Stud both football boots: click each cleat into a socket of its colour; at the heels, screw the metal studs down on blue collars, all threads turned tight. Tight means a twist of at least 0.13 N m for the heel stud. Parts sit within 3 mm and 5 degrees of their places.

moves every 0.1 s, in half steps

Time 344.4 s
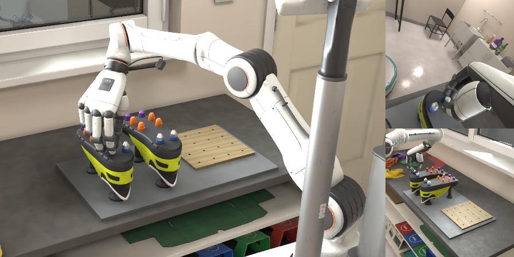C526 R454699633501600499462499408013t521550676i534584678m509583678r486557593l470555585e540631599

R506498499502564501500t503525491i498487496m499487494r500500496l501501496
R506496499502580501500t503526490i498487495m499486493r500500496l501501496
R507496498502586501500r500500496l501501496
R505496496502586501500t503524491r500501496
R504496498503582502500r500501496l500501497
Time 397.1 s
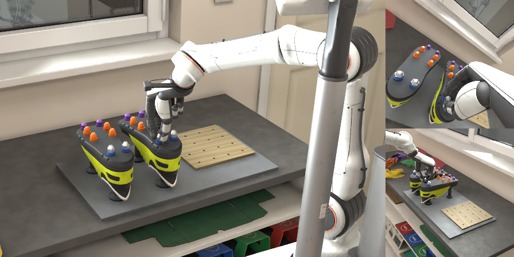C526 R486699651500600499462501593008t520554676i534582678m508584678r486557590l470556581e583605562

R500498500501566498500t505523491i497489495m500487494r500500496l501501496
R500498500500578497500t507524491i497489496m500486493r500501496
R502498501497588498500m499484493r500501496l500501497
R504498501497592498500t512523492r499501496l500500497
R507498501497594498500t515523492m498482492r499501496l500501497
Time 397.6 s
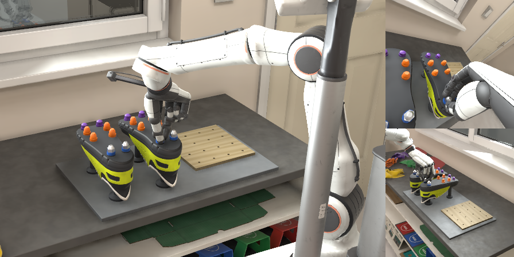C526 R484699651499600500535500594005t512556674i534579676m509586678r486558584l470558576e567608570

R507498501497596498500
R508500499497596498500t519524491m499484493r500502498l500501498
R511508496496596499500t512523492i499494498r500502498l500501498
R504512498496588499500t507523491m499488495
R505514496493554499500
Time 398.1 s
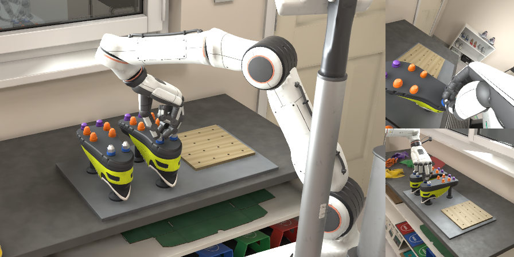C526 R485697652500600502593499536000t513557674i532573675m510584678r486560580l469559572e545620582

Rt511524491m498485494r499502499
R506512495
hold
R505512494496502499500t508516495i499498499m500491496
R505510494t502505499i500499500m500497499r500499500
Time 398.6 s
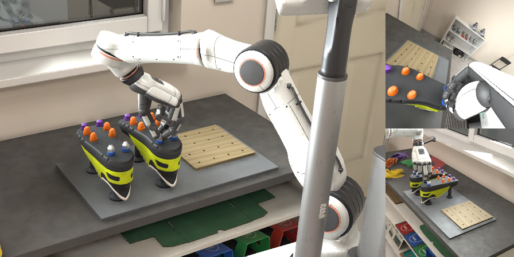C526 R485697652500600501596500528000t513558674i533573674m508582678r485561579l469559572e543622584

R506508495t500499500i500501500m500501500
Rt500498500i500502500m500502500
R506502495t501498500i500503500m500503500
R505492494t501498500i500504501m500503500
R505482494497498500500t503492500i501511502m500506500r500499502l500499502
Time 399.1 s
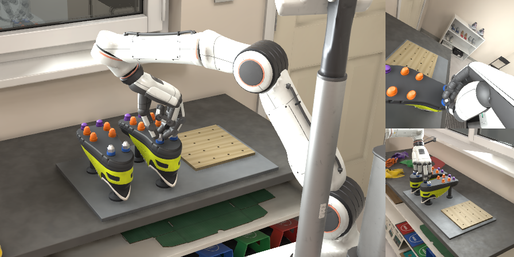C526 R485697652500600500596500527005t512554674i533575674m509585677r486560579l469559572e543622585

R505482494497492500500t506490501i501515503r500498506l501498505
R504486498499484502500t506491502i500513503r500499505l500498504
R503492500499474502500t505495502i500506502r500498509l501498507
R504492501500468500500t503498501r500499507l501500505
R506492499500464500500r500499506l501500504
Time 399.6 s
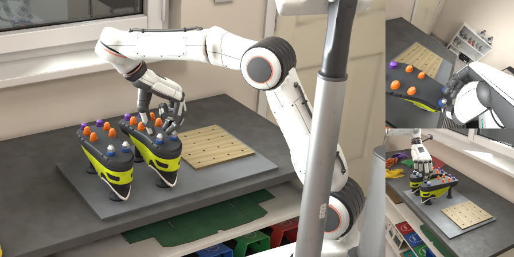C526 R485694651500600499591500541026t519543676i534590678m509590678r486557588l469556579e547618581

R508494499500462500500r500500503l501500502
R507494501502462501500r500500503l500500502
R507494501500462503500t501499500r500500502l500500502
R509494502499464502500l500499502
R510494503500464500500l501499501
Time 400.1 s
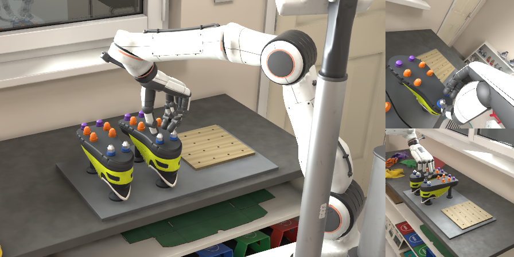C526 R487693652500600498569501573026t521543676i534590678m509590678r486557594l469556584e557612575

R509496502502462501500
R509496502502462501500
R512496501502462501500
R510496503502462501500
R509496502500462503500
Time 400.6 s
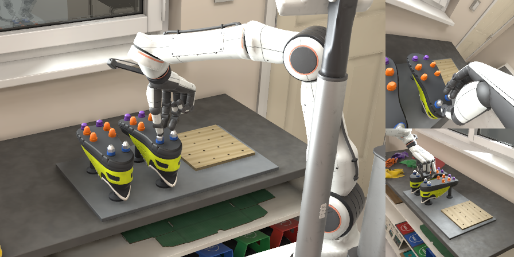C526 R488692652501600499538501592026t521542676i534590678m509590678r486557594l470556584e568608570

R509496502500464503500
R510496503502462501500
R510498503502462501500
R510498503500462503500
R510498503500464503500
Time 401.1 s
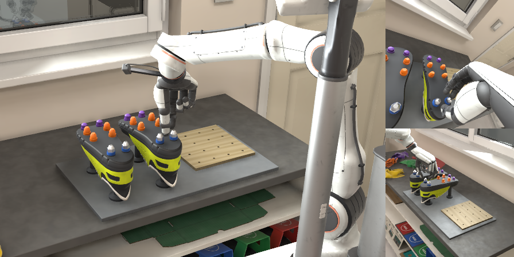C526 R490692653501600499503501600026t521542676i534590678m509590678r486557594l470556584e579606565

R510498503502464501500
R509498505502462501500
R508498503500462503500
R509500505500464503500
R509500505502464501500
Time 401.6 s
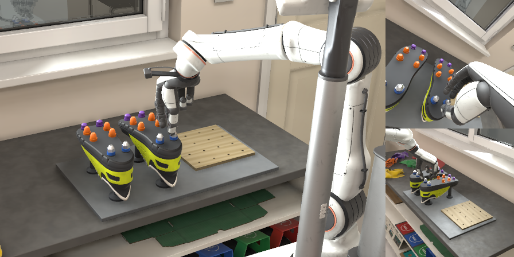C526 R492693654501600499468501595026t521542676i534590678m509590678r486557594l470556584e585605561

R510500503502462501500
R509498502499462502500
R509500505499462502500
R508500506500464503500
R509502505500464503500
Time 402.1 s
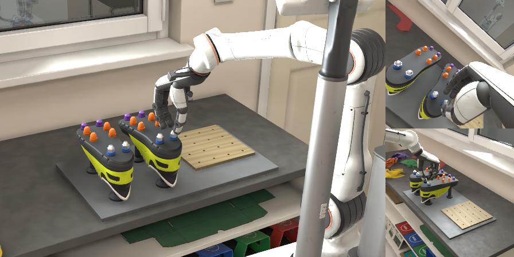C526 R494693655501600500439501579026t521542676i534590678m509590678r486557594l470556584e587605559

R508502503499462502500
R508502503499462502500
R508502503499462502500
R507504501499462502500
R506504502500462500500
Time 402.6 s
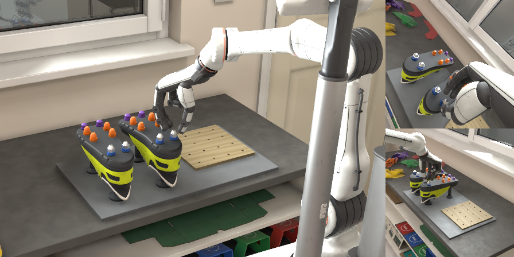C526 R495694656500600500415500553026t521542676i534590678m509590678r486557594l470556584e585605562

R506504502500462500500
R506506502499464502500
R503504502499466502500
R504504501500472500500
R503506500500480500500
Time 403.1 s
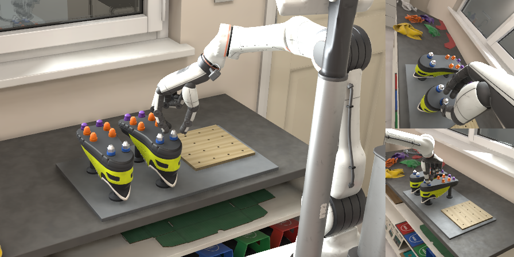C526 R496695657500600500402500522026t521542676i534590678m509590678r486557594l470556584e581606569

R503516500
R503520500
hold
R503502500500500500500
hold
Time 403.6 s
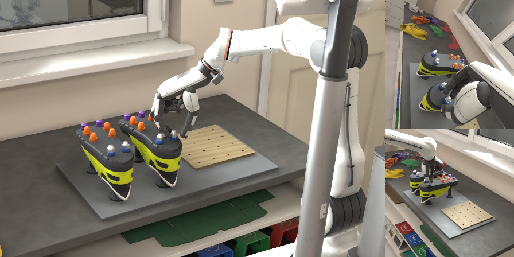C526 R496699657500600500401500515026t521542676i534590678m509590678r486557594l470556584e580606571

hold
R501500498t500503500i500497500m500497500
R500500500500502500500t500504500i500495500m500496500
R500500500500500500500t500504500i500495500m500496500
Rt500504500i500495500m500496500
Rt500503500i500495500m500496500
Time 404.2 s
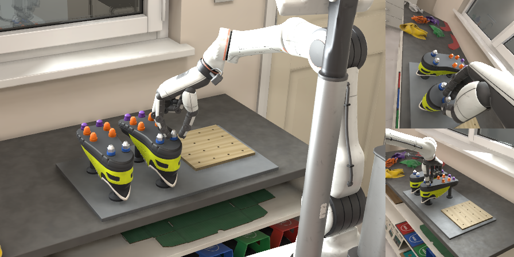C526 R496699657500600500401500515017t522547676i534584678m509586678r486557594l470556584e580606571

R501498498500502500500t500503500i500495500m500501500
R501498498500500500500t500504500i499500500
R504498498500502500500
R504498498499520502500t500504500
R501498498499538502500t500503499i500494499m500497499r500500499
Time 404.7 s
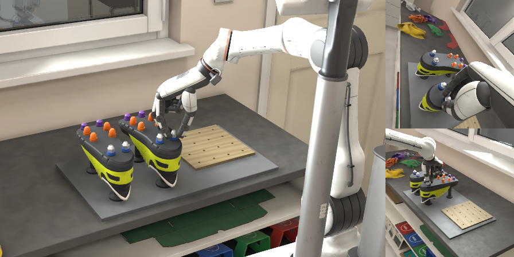C526 R496699657500600499402500522013t522552677i533583679m509587678r486557594l470556584e581606570

R501498498500544500500t501510496i499490497m500493497r500500496l500501497
R501498498501546498500t502518493i498487495m500489495l501500496
R502498497501546498500t503524491i497486495m500488495r500500496l501501496
R502498497503544500500t504524491i497486495r500500496l501501496
R501498498503542500500m499488495r500500496
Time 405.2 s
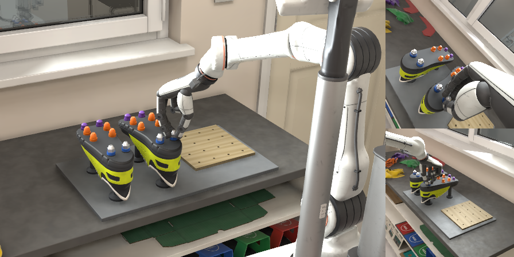C526 R496699656500600499420500560007t520554675i534580678m509585677r486557589l470557579e585605562

R501498498500542500500t504524491i496486495r500501496l500501497
R501498498500542500500r500501496l500501497
R501498498501542498500
R503498500500544497500t505524491i497485494r500501496l500501497
R503498500498546499500
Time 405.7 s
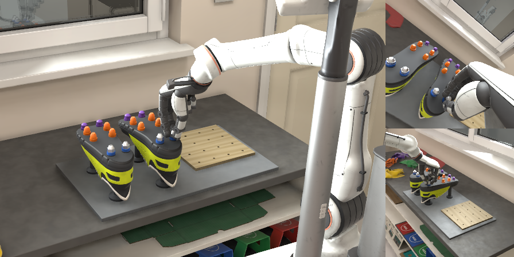C526 R495699656499600499450500587007t521554675i534580678m508584677r486558583l470558575e587605560

R503498500498550499500
R501498498500552497500r499502498l500501499
R501498498500560497500
R503498500500578497500
R503498500498592499500
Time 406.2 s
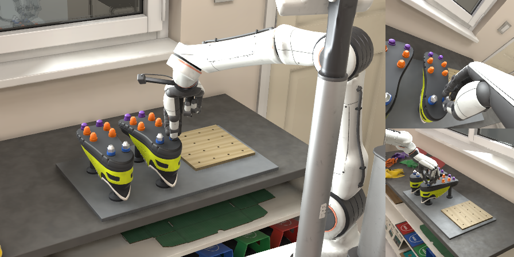C526 R495699656499600500504500600006t522554675i535580678m508584677r486560580l469560573e580606564

R502498501497598498500
R503498500497598498500
R503498500497598498500
R504498501497600498500
R504498501495600496500
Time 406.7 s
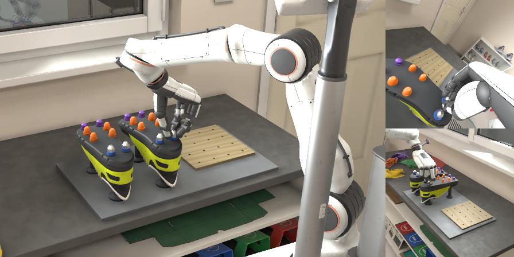C526 R494699657499600501577500564007t522554676i535579678m508583677r486560580l469560573e556613578

R506498499496586499500
R506500499497548500500
R507498498497516500500
hold
hold
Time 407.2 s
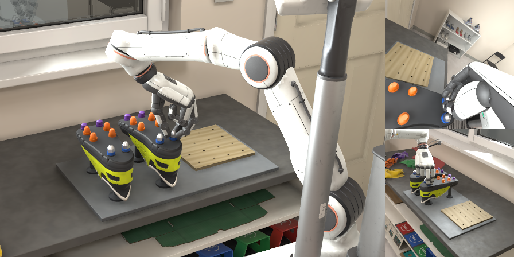C526 R494699657500600501598500519006t521553676i535579678m508583677r486560580l469560573e547620587

R506498495497500500500t503517494i497491496m500494497r500501499
Rt501504499i499498499m500499499r500500499
Rt500499500i500501500m500501500r500499500
R508498496499496502500t500499500i500501500m500502500r500499500
R506498495499478502500t500499500i500502500m500502500
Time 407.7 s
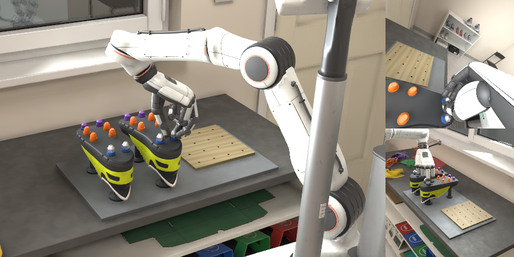C526 R494699657500600501598500520010t521551676i535580678m508584677r486559580l469560573e547620586

R505498496497456500500t500498500i500503500m500503500r500501500
R505498496497430500500t500493500i500509500m500507501r500499503l500499502
R505498496499408502500t500492500i500510500m500506501r500499506l501497507
R505498494500400503500i499507500m501503501r500499504l500498505
R505498494500400503500t500495500i499502500m501499500r500499508l501497505
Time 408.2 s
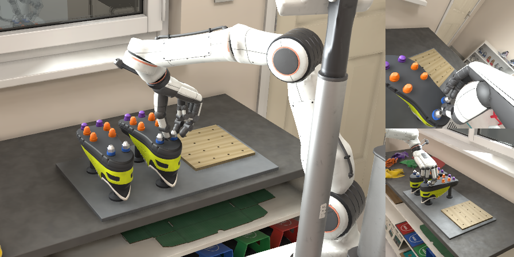C526 R495699657500600499565501576026t521544676i535591678m508591678r486558585l469557578e562610575

R504498495502400501500i499499500l501498504
R505496496502400504500t501500500r500499506l501499505
R505496496502412504500l501500502
R507496498502424504500r500500503l501500502
R504498498502432504500l500500502
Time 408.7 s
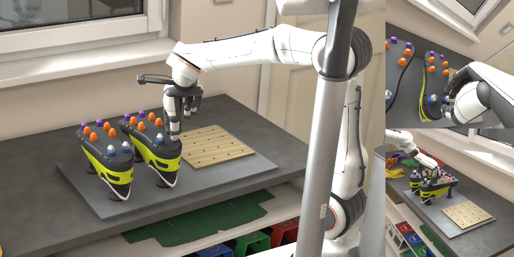C526 R495699656501600499487501599027t522542676i534590678m509590677r486557592l470555583e582605563

R504496501502442504500
R504496501502452504500l500500501
R504496501500456503500
R504496501500456503500
R503496502502458504500
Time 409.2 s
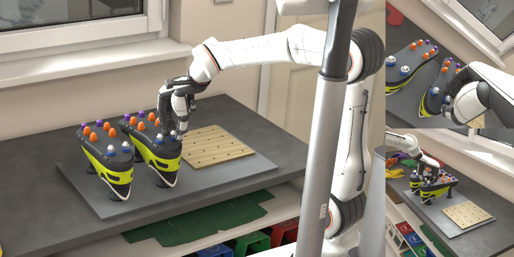C526 R496699656501600499443502582027t522542676i534590678m509590677r486557594l470555585e586605560

R503498502502458504500
R503498502500458503500
R503496502500458503500
R503496502500456503500
R505498504502454501500
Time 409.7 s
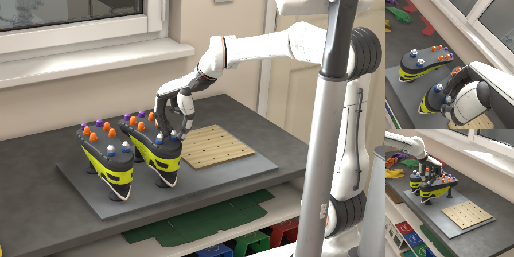C526 R496699656501600499416501554027t522542676i534590678m509590677r486557594l470555585e585605563

R503498502500450503500
R502498504500446503500
R502496504500450503500
R503498502500472503500
R502498501499492502500
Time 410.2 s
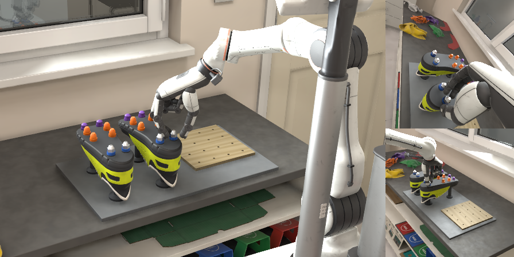C526 R496699657500600500401500515026t522542676i534590678m509590677r486557594l470555585e580606571

hold
R503498500500500500500
R503498500
Rt500502500i500498500m500498500
R503500500500502500500t500503500i500496500m500496500
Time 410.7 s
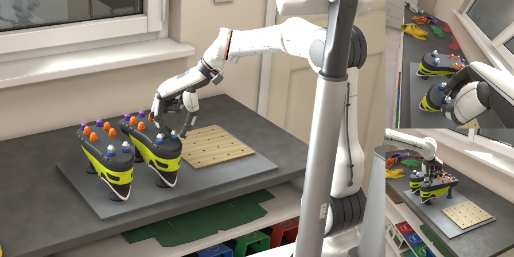C526 R496699657500600500401500515024t522543676i534589678m509589677r486557594l470555585e580606571

Rt500503500i500495500
Rt500503500i500495500m500496500
Rt499503500i500495500m500496500
Ri500495500m500501500
Rt500503501i500501500m500501500
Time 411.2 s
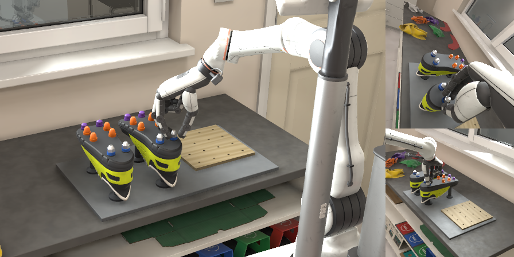C526 R496699657500600500401500516016t521548676i534583679m509586678r486557594l470555585e580606571

R503498500t500503501
R503498500500504500500t500504500
R501498498500522500500t500506500
R501498498500538500500t500502500i499499500
R500498497500546500500t501511496i499493498m499495498r500500498l501500498
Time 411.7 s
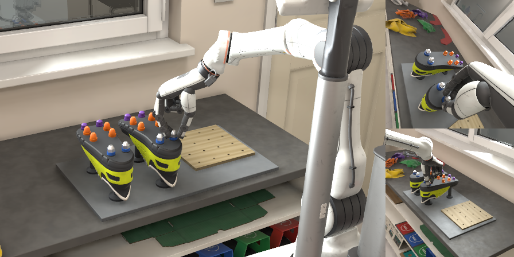C526 R496699657500600499406500534013t521551677i534585678m509587678r486557594l470555585e582606568

R500498497500546500500t503521492i498488496m499489496r500500496l501501496
R502498497502546501500t504528489i498486495m499486494r500500496
R501498498503544500500r500500496l501501496
R500496497501544498500m500486494r500500496l501501496
R501496498501542498500r500500496
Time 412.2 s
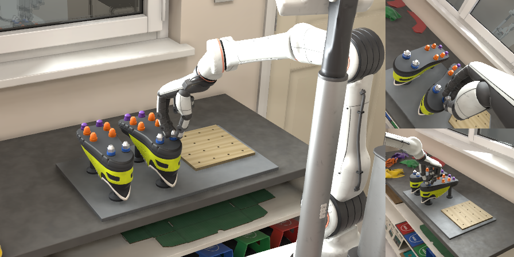C526 R496699656500600499429500570007t518555676i535581677m509586678r486557587l470557578e586605561

R501496498500542500500t508525490r500501496l500501497
R501496498500542500500r499501496l500501497
R503498500498544499500
R503498500498548499500t511525490m498483492r499501496l500501497
R502496501500552497500
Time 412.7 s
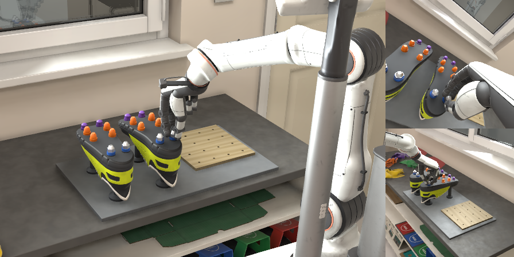C526 R495699656499600499463500593006t516556675i535580677m509586678r486558582l469559574e587605560

R502496501500554497500t512524491r500502498l500501498
R502496501500562497500
R503498502498578499500t513524491r500502499
R503498502497594498500
R503496502497600498500t515524491r499502499
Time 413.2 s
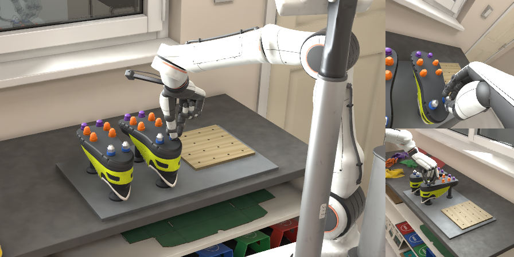C526 R494699656498600500532500595005t515556675i535579677m508585678r486560580l469559573e576606567

R505496504497600498500
R506496502497602498500
R507498501495602496500t518525490
R509496502494602498500
R510496500496588499500t521525490i496493497
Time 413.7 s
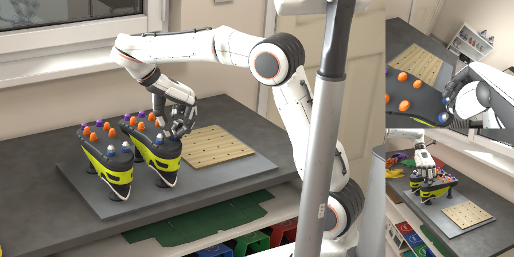C526 R494699657500600500595500532004t512556675i535579677m508583677r485561580l469559573e552616582

R508498496497550500500
Rt522526490i496488495m500491495
hold
hold
R504498501497502500500t514516495i497492497m500494497
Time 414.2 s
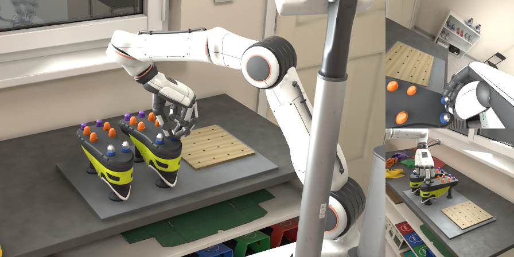C526 R494699657500600500598500520005t513555675i535581677m509581676r485561580l469559573e547620586

R504498501497504500500t502503500i499498500m500499500
Rt500499500i500501500m500501500
R504498501499496502500t501499500i500502500m500502500
R504500498499478502500t502498500i500502500m500503500
R504498498500458500500t502498500i500503500m500503500
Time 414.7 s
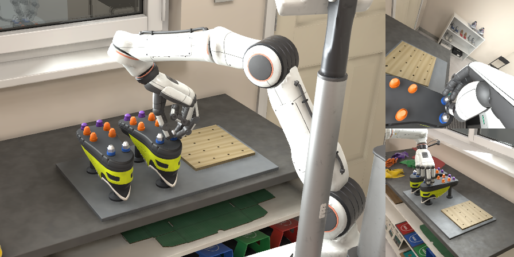C526 R495699657500600499595500530010t512552675i535584678m509583676r485561580l469559573e548619585

R504498498502432501500t505491500i500507500m500509501r500498503l501498503
R504498498500410503500t508489500i499507500m500507501r501497505l501497504
R504496495500402503500t508491501i499504500m500504501r500497509l501497508
R504496495502402501500t504497501m500500501l500499505
R504496495503400502500r500500505l500499503
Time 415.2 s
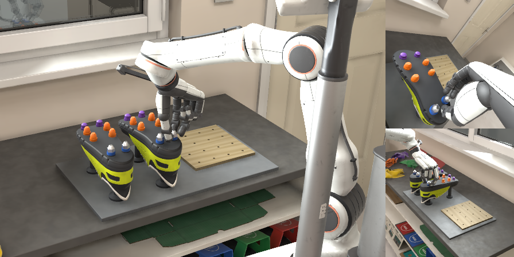C526 R495699657501600499540501592028t521541676i534590677m509590677r486558589l469556580e567609572

R505496496502404504500r500500503l501500502
R506496499502416504500r500500503l501500502
R506496499502426504500t501501500r500500503l501500502
R504498498502434504500l500500503
R504496501502444504500r500499502
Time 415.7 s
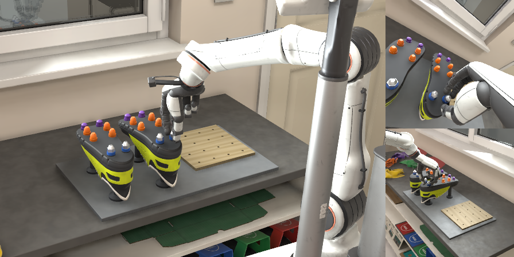C526 R495699656501600499474501597026t521543676i534590677m509590678r486558593l470556583e584605562

R503496502500452503500
R503496502500458503500
R504498501500458503500l501500500
R504498501500458503500
R503498502500460503500
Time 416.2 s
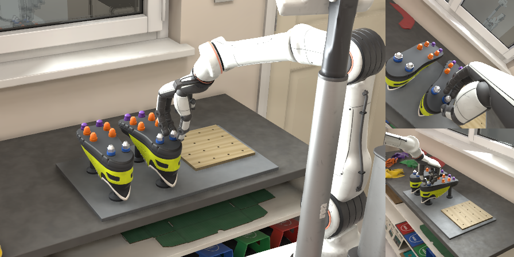C526 R496699656500600500434501575026t521543676i534590677m509590678r486557594l470556585e587605560

R503498502499458502500
R502498501499458502500
R502498501500458503500
R503498502499454502500
R502498501499450502500
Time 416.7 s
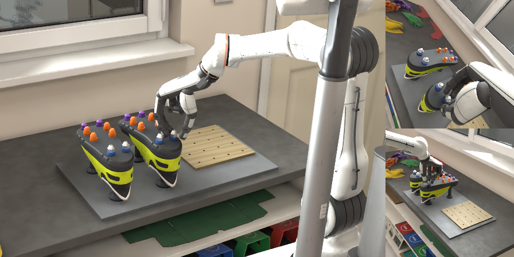C526 R496699657500600500409500541026t521543676i534590677m509590678r486557594l470556585e584605564

R500498503499448502500
R502498501499452502500
R502498501499472502500
hold
hold
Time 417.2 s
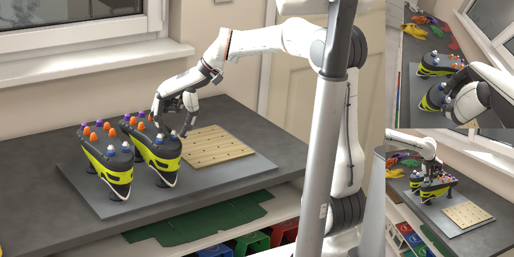C526 R496699657500600500401500515026t521543676i534590677m509590678r486557594l470556585e580606571

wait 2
Rt500499500i499501500
Rt500504500i499497500m500496500
R501500498
Rm500496500
Rt500503500i500497500m500496500
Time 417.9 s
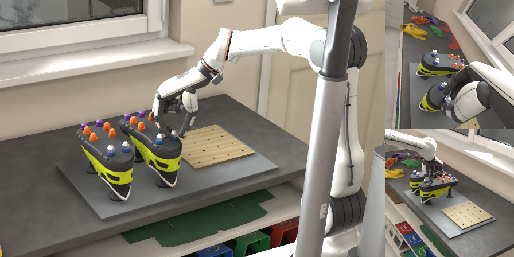C526 R496699657500600500401500516019t522547676i533587677m509585678r486557594l470556585e580606571

Rt500503500i500497500m500496500
Rt500503500i500497500m500495500
Rt500503501i500497501m500501500
R504498498500502500500t500503500i500496500
R504500498500520500500t500503499i500499500m500496499
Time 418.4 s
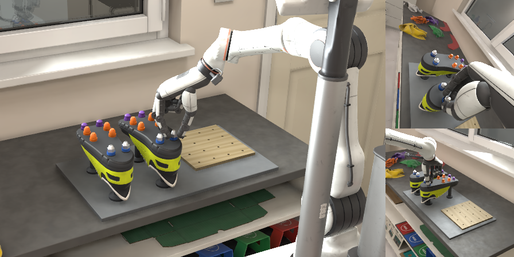C526 R496699657500600500402500518013t522550677i534584679m509585678r486557594l470556585e580606571

R501500498500538500500t501512495i499494497m500490496r500501496l500500497
R501498498500546500500t502520493i498490496m500487495r500500496l501500496
R502498497500546500500t503522492i498489496m499486494r500500496l501501496
R502498497500546500500t504524491m499485493r500500496l501501496
R502498497501546498500t505525491i498489496m499484493r500500496
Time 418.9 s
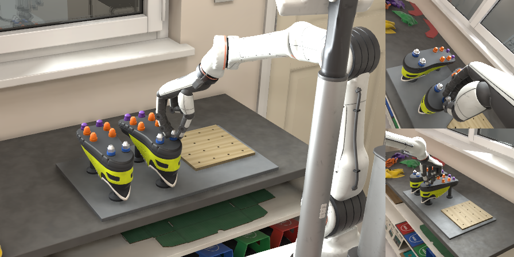C526 R496699657499600499417500557009t519553675i534581677m509585679r486557588l470557579e585605563

R501498498501544498500t507524491i498490496m499483492r500501496l500501497
R501498498501542498500r500501496l500501497
R504498498500544500500
R504496498500544500500t509521493i498494498r500501496l500501497
R503496500500542497500t509519493m499483492r500501496l500501497
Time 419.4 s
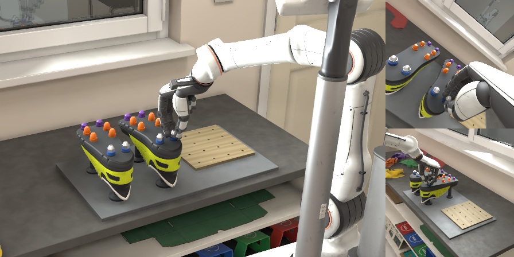C526 R495699656499600499446500584007t518555675i534580677m508585679r486558582l469558574e587605559

R501496498500546497500t510517494l500501497
R502498501498552499500t510514495i498495498m500484493r499502498l500501498
R504498501498554499500t511517494i498495498m499482492
R504498501500560497500t512521492i498494497m499480490r499502499
R504498501497578498500t513522492m499479490
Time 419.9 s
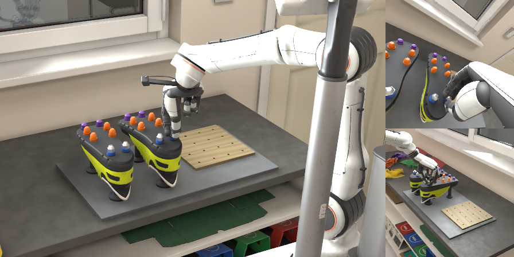C526 R494699656499600500493500600005t515555674i534577676m509587679r486560579l469560572e583605562

R506498502497596498500t515522492
R508498503497602498500t516522492
R510502503497602498500t508519493i498499500m498476488
R510506500495602496500t506521492i499501501m497474487
R507510498495602496500t502518494m498480491
